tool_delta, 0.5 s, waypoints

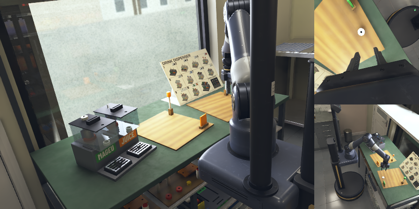R 331 491 1283, 0 100 0, 24 0 -97, 44. Base. Camera 620, -5 37 93, 99 13 0

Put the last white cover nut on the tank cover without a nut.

R554491561501500494500 B500501500
